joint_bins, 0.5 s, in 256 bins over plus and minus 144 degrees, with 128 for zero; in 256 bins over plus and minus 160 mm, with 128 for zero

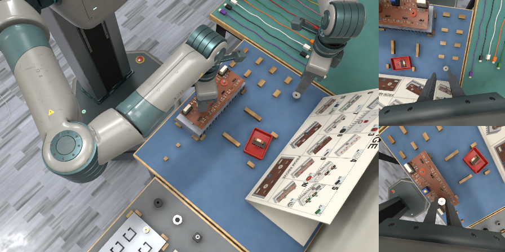R joints 89 25 -85 113 91 -95 -140, 521 -60 96, 0 -1 -100, 74 -67 0, 22. L joints 90 27 -82 78 88 -98 66, 707 169 117, 0 0 -100, -26 96 0, 35. Torso joints 615. Base. Camera 767 -410 920, -25 31 -92, 76 65 0

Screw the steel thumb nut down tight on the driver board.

128 128 127 128 128 128 182 0 128 128 128 128 128 128 128 71 129 128 128 128
